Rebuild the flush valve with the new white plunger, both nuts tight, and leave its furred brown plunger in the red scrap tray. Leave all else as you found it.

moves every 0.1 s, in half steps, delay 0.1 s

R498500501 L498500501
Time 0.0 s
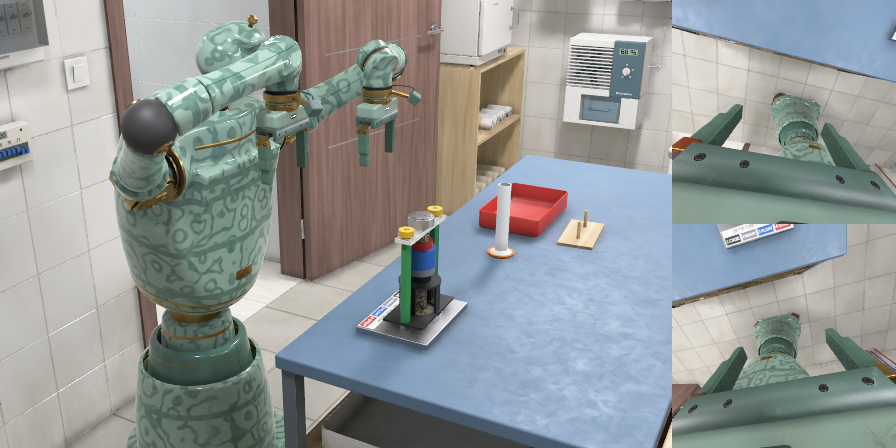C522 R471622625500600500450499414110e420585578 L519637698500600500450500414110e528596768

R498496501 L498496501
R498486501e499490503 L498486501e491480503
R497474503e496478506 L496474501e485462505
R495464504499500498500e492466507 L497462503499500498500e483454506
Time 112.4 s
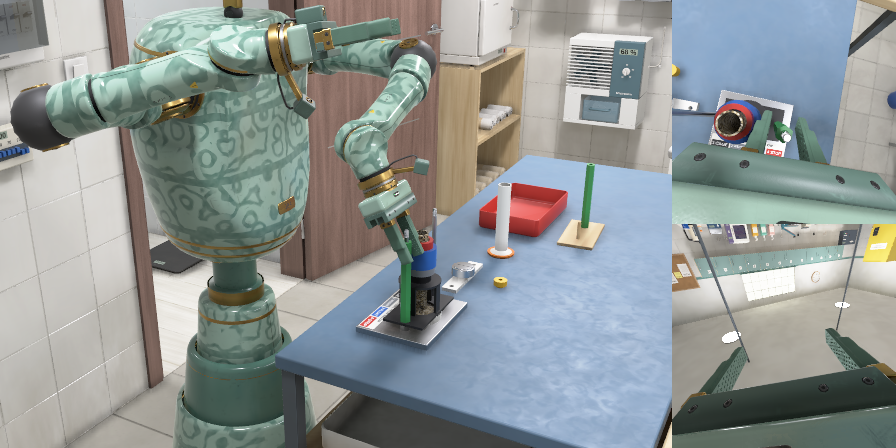C522 R517539520597483485516509598110e395569532 L530647581541588476450500414034e535575657

R496580499553512535500e506502498
R492590513551508540500e503504497
R485596524548504544500e506504498
R478604530543502549500e508502498
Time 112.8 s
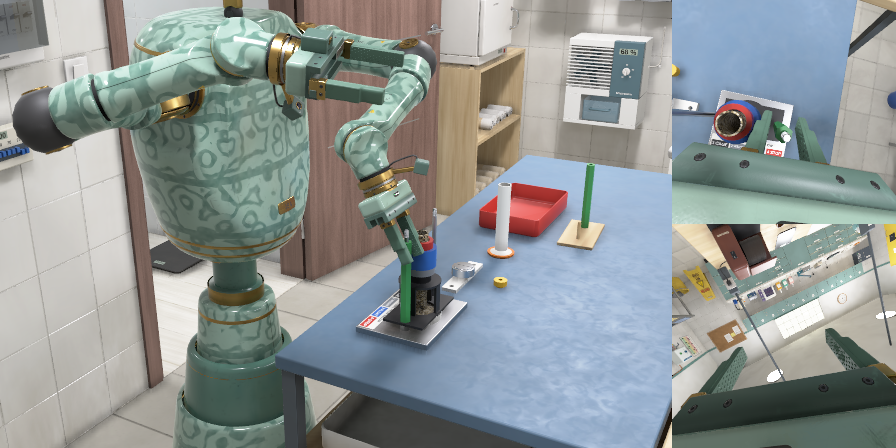C522 R516556518596517476528476593110e395570532 L530647581541588476450500414034e535575656

R472610532540500554500e513500496
R465610530535500558500e519500494
R459608524530500560500
R456600514525500557500
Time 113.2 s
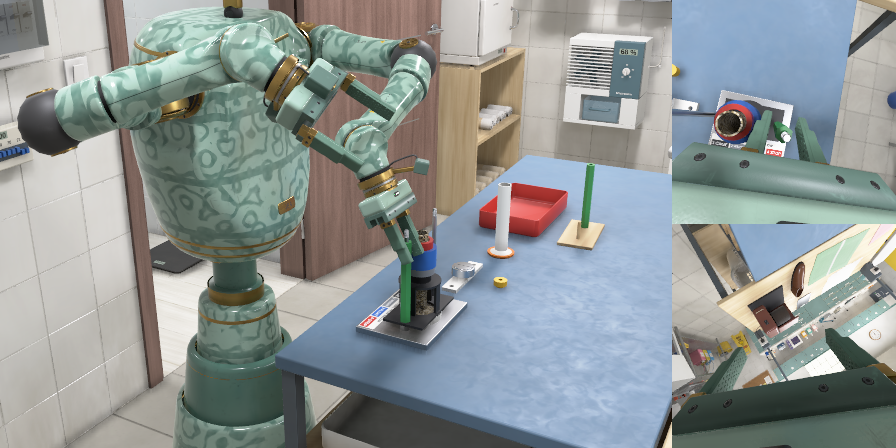C522 R510579524580558486541463583110e398570531 L531647581541588476450500414034e535575657

R455590504520500555500
R453580498513500553500
R452570494510500549500
R453560492506500546500
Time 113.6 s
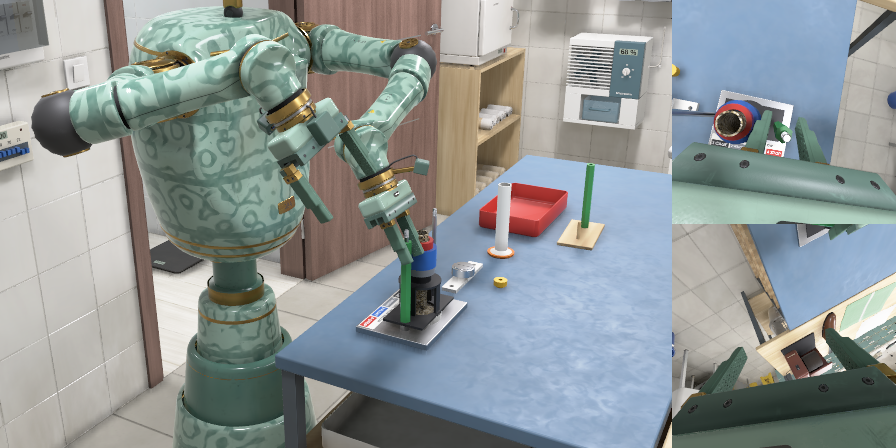C522 R501599526551586496555471578110e403570530 L531647581541588476450500414034e535575657

R456548489505500541500
R458540486503500537500
R462532487500500534500
R469524489498500528500
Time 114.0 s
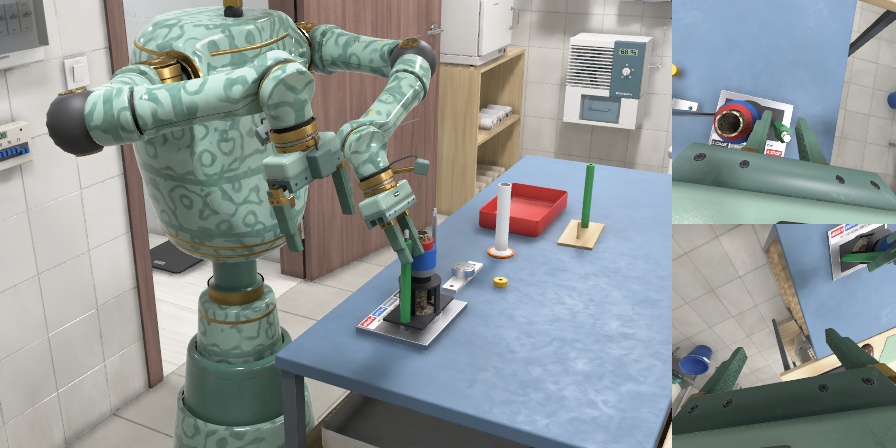C522 R491611523522598500562486577110e408570529 L531647581541588476450500414034e535575656

R474518491498500521500
R479512492499500517500
R483508493500500513500
R488504495501500508500
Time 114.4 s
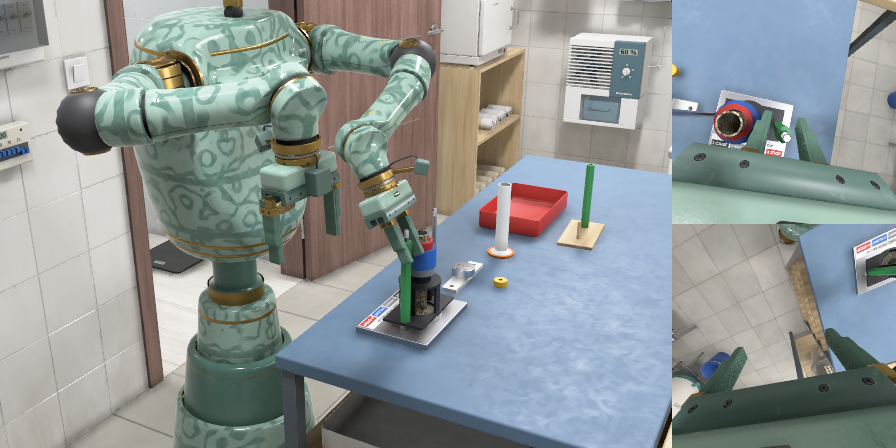C522 R485615521504600500564497577110e412569529 L531647581541588476450500414034e535575657

R494502500
R498500501501500502500
hold
hold
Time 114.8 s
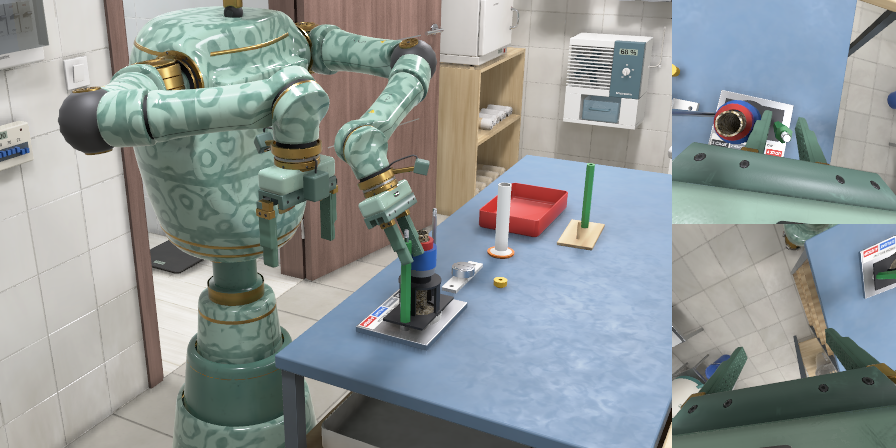C522 R484616520500600500564500577110e412569529 L530647581541588476450500414034e535575657

R501498502500500500475 L498500501500500500466
hold
hold
L501498502
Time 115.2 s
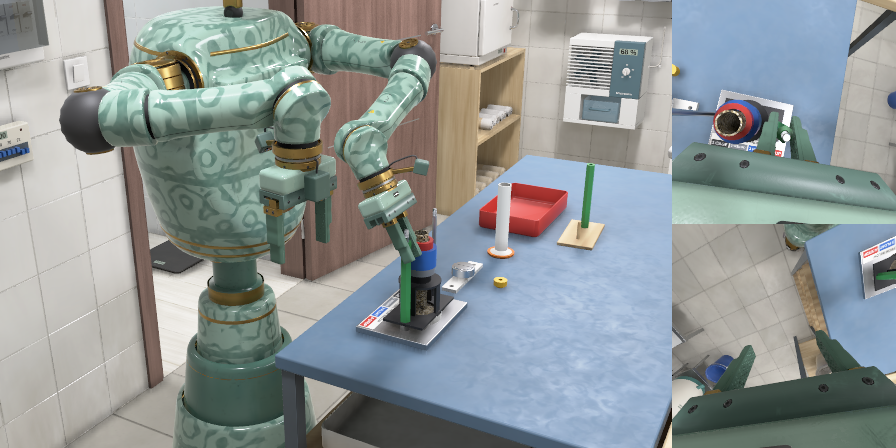C522 R484616520500600500564500577085e413569529 L530647581541588476450500414017e535575656

R499500503 L501496502
R504510520503516503500 L500478500
R513522542509538510500 L500452500
R524538570517562513500 L501426502
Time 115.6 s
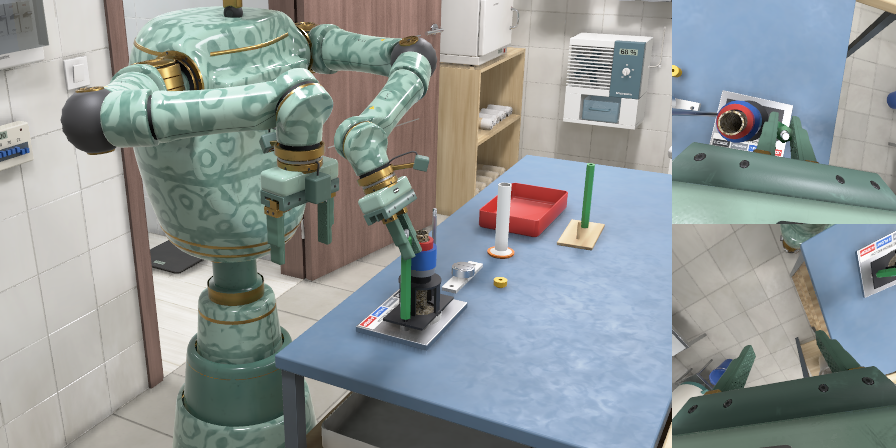C522 R484618523498600503570499571085e413569529 L530644581541588476450500414017e535574657

R534550592521580514500 L501412502
R538556605527592512500 L500406500
R542558611532598507500e521516500 L498406501
R549558613534600500500e508518499 L498404501
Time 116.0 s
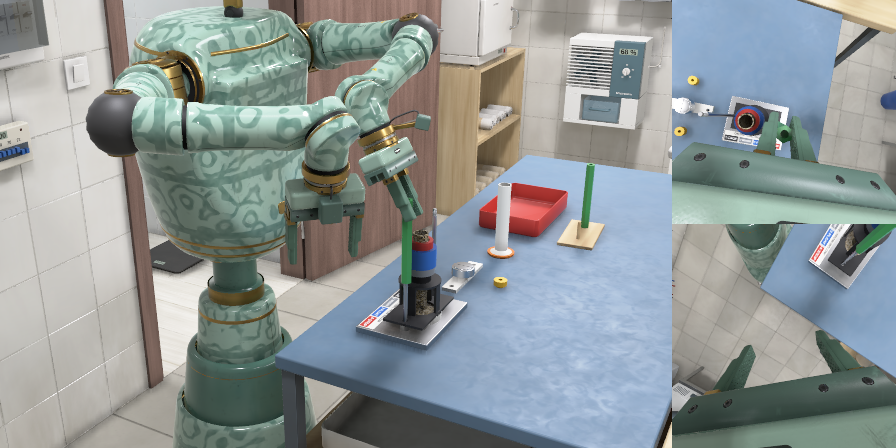C522 R492629543496597523598500518085e422570529 L531625581541588476450500414017e535563659

R552560611534600493500 L500404500
R554560609532600488500 L500404500
R554560602528600483500 L498408501
R547548588521588479500 L499426503
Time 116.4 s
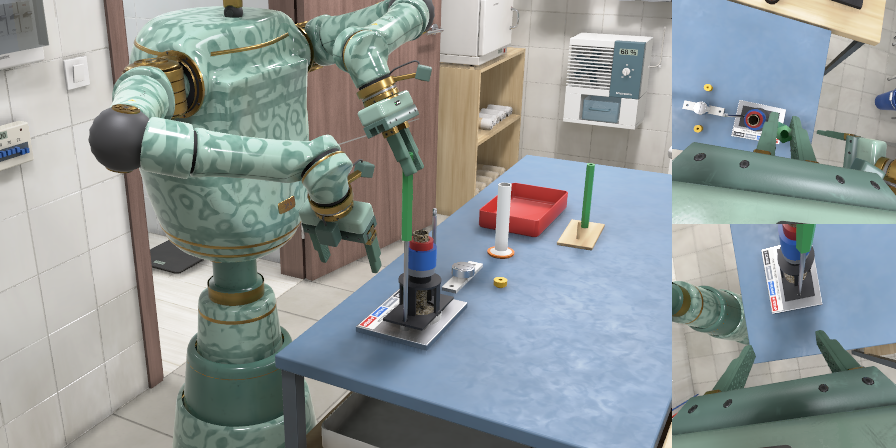C522 R503642566525589538584500445085e422576528 L531604581541588476450500414017e534551661

R540538571514570479500 L501450502
R535534562512560479500 L502462499
R532534561510560480500e519586513 L503472503
R535534562507562477500e525620526 L507480508
